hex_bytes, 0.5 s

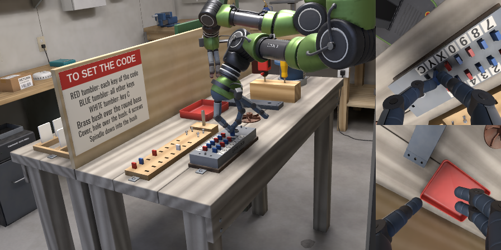R 66 340 1501, 0 100 0, 7 0 -100, 45, tips 0 -31 145, 12 30 146, -12 30 146. L 89 412 1079, 7 100 -5, -96 6 -26, 45, tips 0 7 146, 12 -103 128, -12 -8 144. Base. Camera 490, -3 34 94, 100 10 0

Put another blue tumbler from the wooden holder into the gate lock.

800800800800800800A4A8008008008008008008008008007F8804891800800800C19800800800800800800800800800800800800
